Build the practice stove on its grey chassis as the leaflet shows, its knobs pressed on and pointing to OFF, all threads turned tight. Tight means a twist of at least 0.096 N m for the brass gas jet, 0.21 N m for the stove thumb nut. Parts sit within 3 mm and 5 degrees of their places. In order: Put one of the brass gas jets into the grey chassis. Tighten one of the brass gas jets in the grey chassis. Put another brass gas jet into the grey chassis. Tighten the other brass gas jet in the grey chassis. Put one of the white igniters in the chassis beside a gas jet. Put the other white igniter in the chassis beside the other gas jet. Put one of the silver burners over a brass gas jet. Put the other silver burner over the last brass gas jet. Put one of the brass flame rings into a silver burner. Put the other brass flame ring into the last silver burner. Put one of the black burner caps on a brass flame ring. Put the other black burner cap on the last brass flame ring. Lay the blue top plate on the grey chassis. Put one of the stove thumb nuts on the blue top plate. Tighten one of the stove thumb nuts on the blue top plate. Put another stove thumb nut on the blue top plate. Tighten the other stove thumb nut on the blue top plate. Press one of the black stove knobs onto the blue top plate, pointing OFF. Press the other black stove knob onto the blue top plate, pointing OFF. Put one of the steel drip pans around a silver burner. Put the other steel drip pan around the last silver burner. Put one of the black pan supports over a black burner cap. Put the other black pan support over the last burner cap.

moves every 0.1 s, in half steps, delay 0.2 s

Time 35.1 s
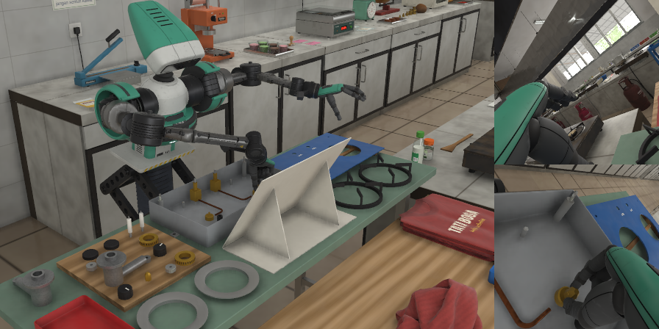C524 R509711679500600499534501594003t517535624i517560625m506545562r490543556l478542551e427645637 L597668756568571481432571519096t515512623i521394624m504394625r487393622l472396602e503656843

R503500500502576499500
R504500502502548499500
R504500502500528500500
R504500502500522500500
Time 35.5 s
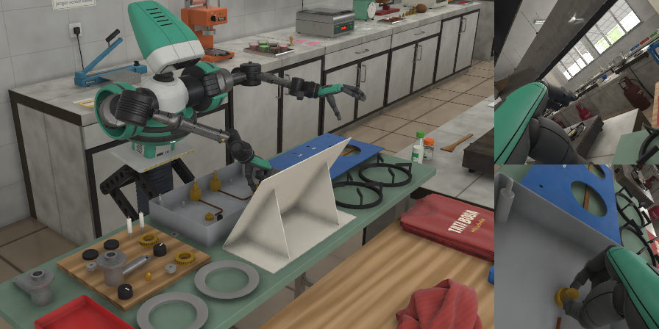C524 R509711679500600500583500556003t516534624i517560624m506545562r490543556l478542551e419629637 L597668756568571481432571519096t515512623i521394624m504394625r487393622l472396602e503656843

R504500502500522500500
R504500502500520500500
R504500502499520498500
R504500502499520498500
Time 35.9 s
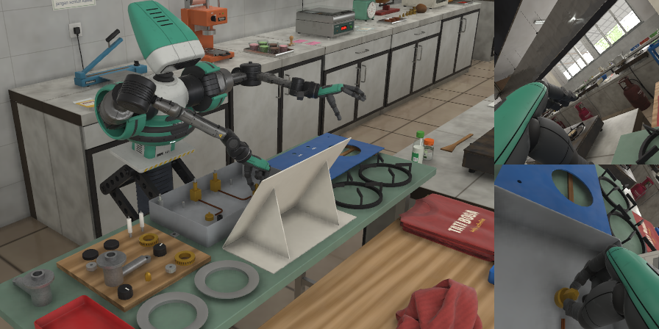C524 R509711679500600501591500542004t516533624i517559624m506545562r490543556l478542551e421619642 L597668756568571481432571519096t515512623i521394624m504394625r487393622l472396602e503656843

R504500502498520501500
R504500499498522501500e523456559
R503500500500522500500e517470545
R503500500500522500500e512482529
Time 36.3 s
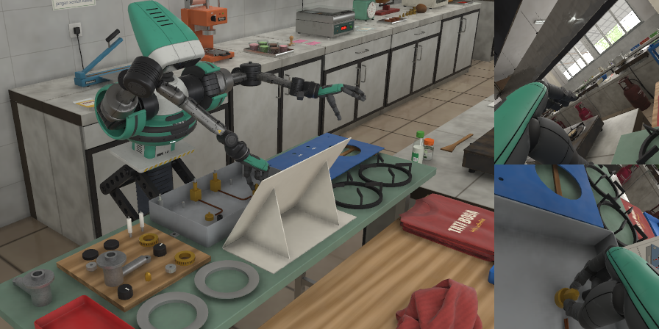C524 R508711679500600500596500528004t516533624i517559624m506545562r490543556l478542551e424609652 L597668756568571481432571519096t515512623i521394624m504394625r487393622l472396602e503656843

R504500502500524500500
R504500502500528500500
R503500500500528500500
R504500499500528500500t505513496i501490497
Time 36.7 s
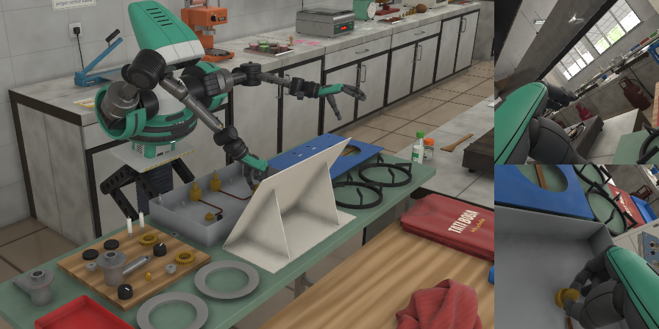C524 R508711679500600500599500514004t516533624i517559624m506545562r490543556l478542551e426605657 L597668756568571481432571519096t515512623i521394624m504394625r487393622l472396602e503656843

R506500500500528500500
R504498502499528498500
R503500500499526498500
R504500499500542500500t504515496i501491497e512516495
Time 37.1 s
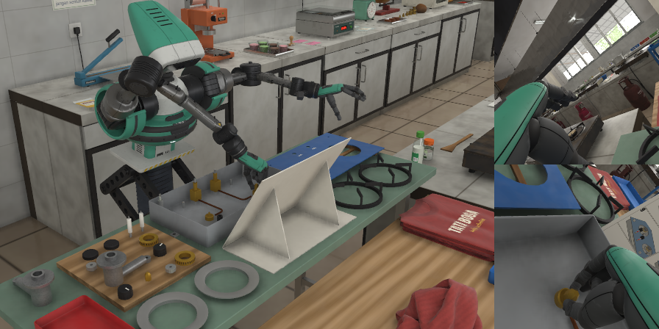C524 R508711679500600500600500492004t516533624i516559624m506545562r490543556l478542551e425609652 L597668756568571481432571519096t515512623i521394624m504394625r487393622l472396602e503656843

R506500500500576500500e527540488
R504500502500602500500e544564487
R503500500500614500500e558586491
R504500499500616500500e564598501 Le498500501
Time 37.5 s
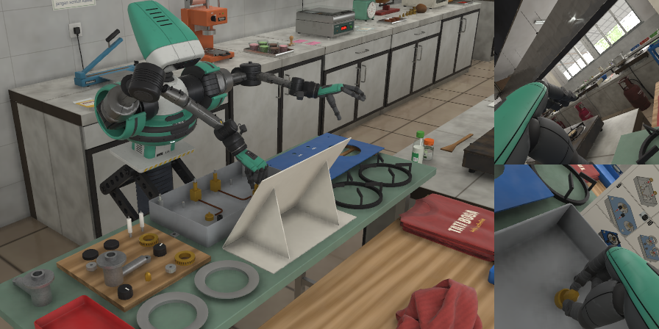C524 R508711679501600500588499453004t516532624i516558624m507545562r490543556l478542551e427614651 L597668756568571481432571519096t515512623i521394624m504394625r487393622l472396602e503656843

R503500500501616502500
R503500500501614502500
R503500500500614503500
R503500500498616501500
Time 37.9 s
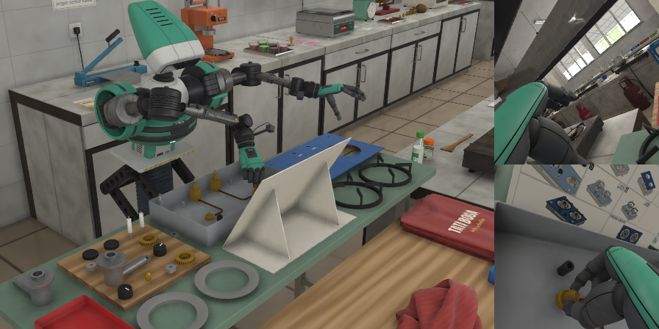C524 R508711679501600501526500403004t516533625i516558624m507545562r490543556l478542551e439630651 L597668756568571481432571519096t515512623i521394624m504394625r487393622l472396602e503656843

R503500500500616500500e541576536
R503500500501606502500e530588527
R499502498503586503500e521554524
R499502498501558502500
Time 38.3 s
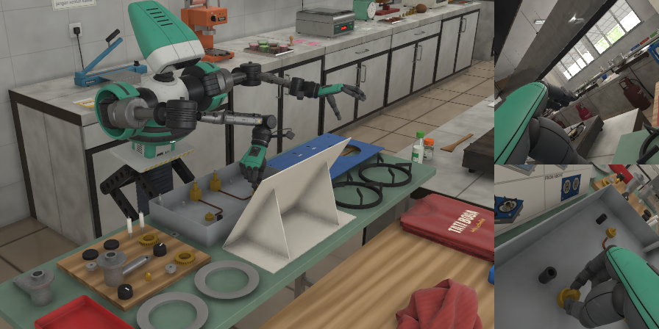C524 R509711679502600500447501415003t516534624i516560625m507545562r490543556l478542551e450642660 L597668756568571481432571519096t515512623i521394624m504394625r487393622l472396602e503656843

R500500500501528502500
R500500500501510502500e501498504
hold
hold
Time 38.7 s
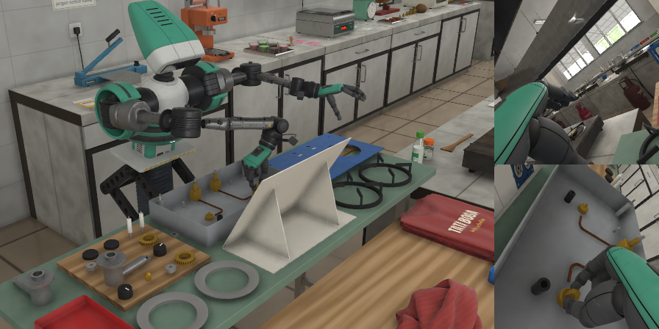C524 R509711679501600499421500438003t516535624i516560625m507545562r490543556l478542551e453649664 L597668756568571481432571519096t515512623i521394624m504394625r487393622l472396602e503656843

hold
Rt502507498i501494498
Rt500501500i500499500
Rt500499500i500501500
Rt500499500i500501500
R500502500t501498500i500502500
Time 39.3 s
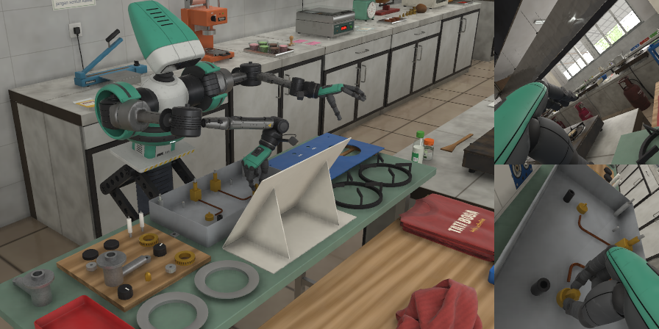C524 R508711679501600499421500439004t516534624i515561625m507545562r490543556l478542551e453649664 L597668756568571481432571519096t515512623i521394624m504394625r487393622l472396602e503656843

Rt501498500i500503500
Rt500493500i500505500m500500502r500499502l500499501
Rt499494500m500499507r500498506l501498505
Rm500499509r500499504l500499504
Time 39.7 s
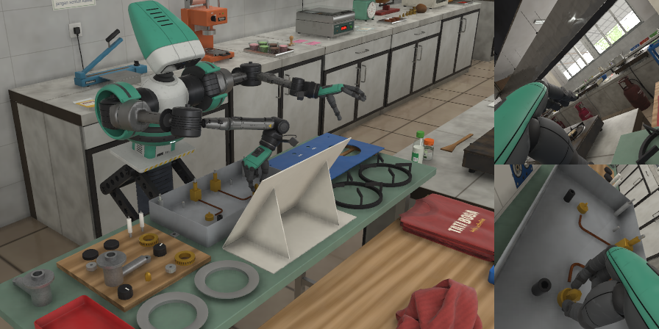C524 R509712679500600500421500439008t517531625i515564625m507545562r490543556l478542551e453649664 L598668756568571481432571519096t515512623i521394624m504394625r487393622l472396602e503656843

Rt499499500m500499507r500497504l500499503
R499498498500488500500m500500505r500498504l500500502
R499498498500466500500e493502485
R500498500500438500500l501500502
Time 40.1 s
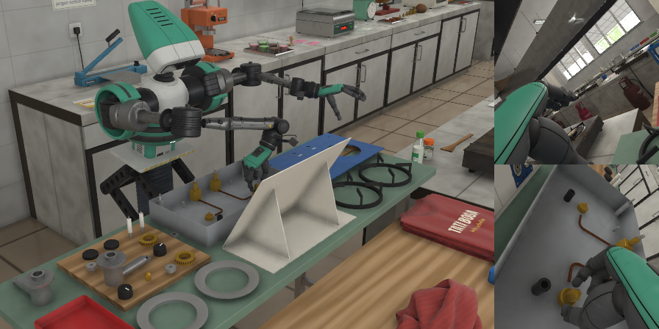C524 R509712679500600500421500438015t516526625i516568625m507543571r490540562l478540555e453649664 L598668756568571481432571519096t515512623i521394624m504394625r487393622l472396602e503656843

R500500500500412500500m500500501r500500502e479472468
R500498500499396498500l500500502e465448459
R499498498500390500500r500501501l500500502
R497498500500390500500r500501501
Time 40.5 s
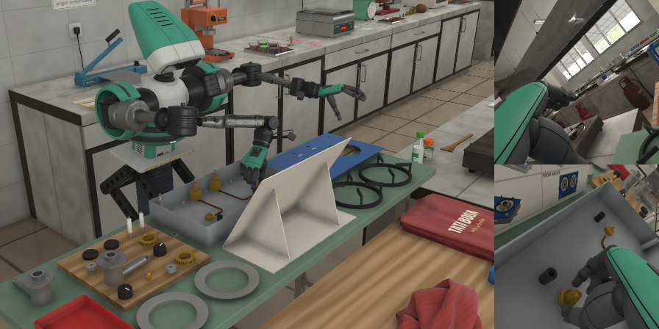C524 R509712679501600500461500408015t515526625i516568625m507543574r490539565l479539558e450646660 L598668756568571481432571519096t515512623i521394624m504394625r487393622l472396602e503657843

R500500500500390500500
R500500500500390500500
R500500500500390500500
R498498501500388500500e421492444
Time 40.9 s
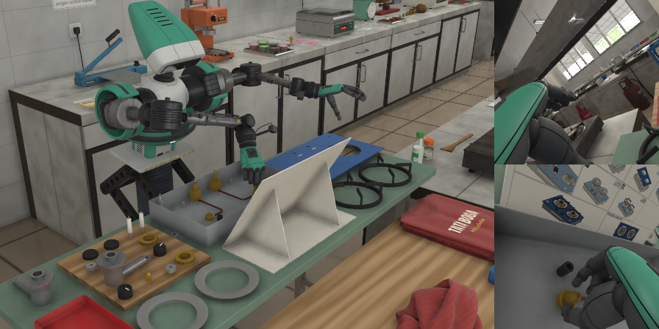C524 R509712679500600500539500408015t515526625i516568625m507543574r490540566l478540559e440639649 L598668756568571481432571519096t515512623i521394624m504394625r487393622l472396602e503657843

R498498501500388500500
R499498498502394499500e427498460
R500500497502402499500
R502500499502410499500
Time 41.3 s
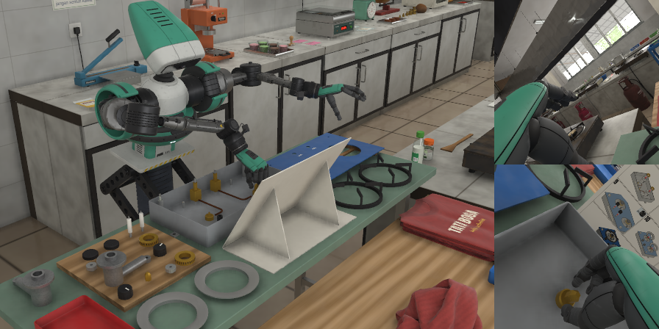C524 R509712679500600499590500456015t515526625i516568625m507543574r490540566l478540559e424637637 L597668756568571481432571519096t515512623i521394624m504394625r487393622l472396602e503657843

R502500499503418500500
R502500499503426500500
R502500499502430499500
R502500499500424500500e502578490
